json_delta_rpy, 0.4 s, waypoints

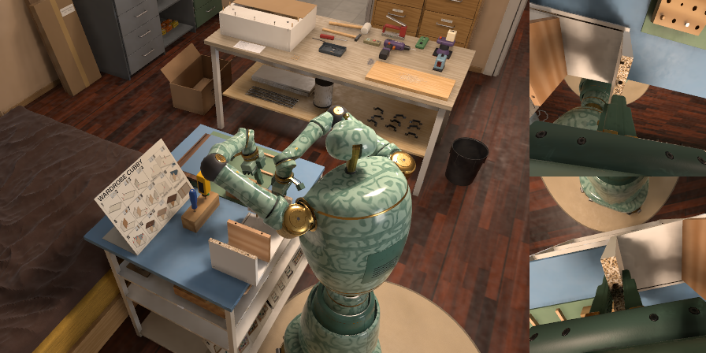R 347 100 176, 2 2 -100, -51 86 1, 16. L 433 150 240, -27 -16 -95, 50 -87 0, 0. Base. Camera -724 870 1562, 61 -39 -69, -54 -84 0

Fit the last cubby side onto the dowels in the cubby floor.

{"right": {"position": {"x": -0.4, "y": 1.2, "z": -0.1}, "rotation": {"roll": 0.2, "pitch": -0.3, "yaw": 0.0}, "grip": 0.00}, "left": {"position": {"x": -0.5, "y": 0.3, "z": -1.1}}, "base": {"forward": -0.1, "left": 0.2, "turn_left": 0.0}}
